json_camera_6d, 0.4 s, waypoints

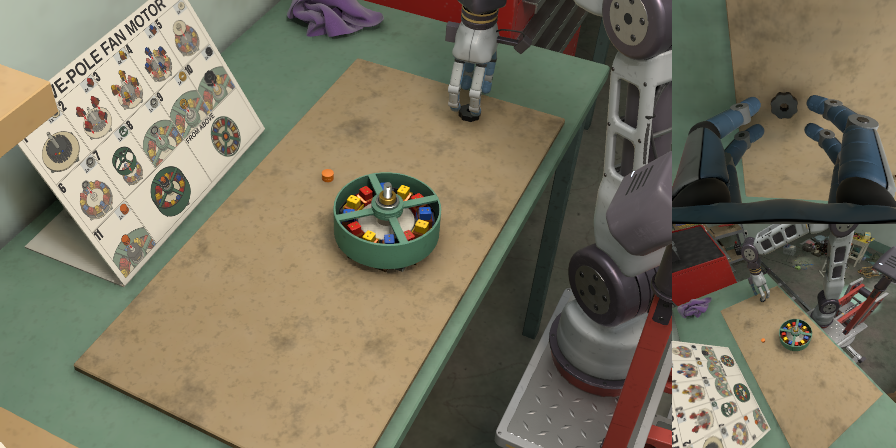R 238 -227 1592, 2 72 69, -36 65 -67, 51, tips 18 -34 147, 18 33 147, -18 33 146, -18 -33 147. Base. Camera 1005, -1 -72 -70
{"arm": {"position": [0.238, -0.227, 1.592], "rotation": [0.931, 0.241, -0.273, -0.364, 0.650, -0.667], "gripper": 0.051, "thumb": [0.018, -0.034, 0.147], "index": [0.018, 0.033, 0.147], "middle": [-0.018, 0.033, 0.146], "ring": [-0.018, -0.033, 0.147]}, "base": [0.000, 0.000, 0.000]}

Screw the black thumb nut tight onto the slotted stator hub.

{"arm": {"position": [0.238, -0.214, 1.602], "rotation": [0.931, 0.242, -0.273, -0.364, 0.650, -0.667], "gripper": 0.033, "thumb": [0.018, -0.023, 0.147], "index": [0.018, 0.023, 0.147], "middle": [-0.018, 0.023, 0.146], "ring": [-0.018, -0.023, 0.147]}, "base": [0.000, 0.000, 0.000]}
